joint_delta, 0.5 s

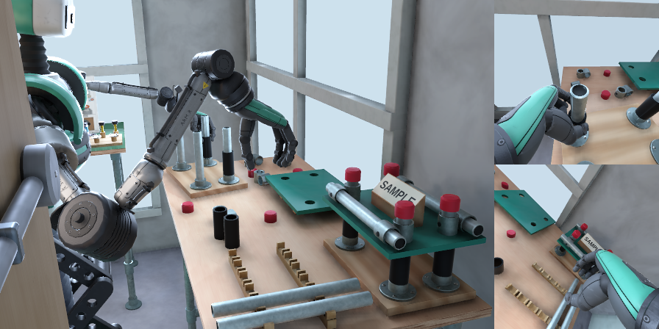R joints 37 56 4 115 64 -101 13, 463 -350 282, 0 0 -100, 99 16 0, 44, tips 15 18 125, 21 77 126, 3 76 126, -13 77 122, -28 79 109. L joints 31 88 -40 86 127 -37 1, 509 454 118, 11 -59 -80, -98 -22 3, 16, tips 20 -25 124, 19 -67 125, 6 -45 63, -10 -43 56, -22 -42 51. Torso joints 293. Base. Camera 183 -1182 566, 27 91 -32, 96 -29 -3

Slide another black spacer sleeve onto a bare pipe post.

R500500500500500500500501t500500500i500501500r500500500l500500500 L499500500498502499496505t500504500i500497500m500500501r500500500l500500500 B500500500
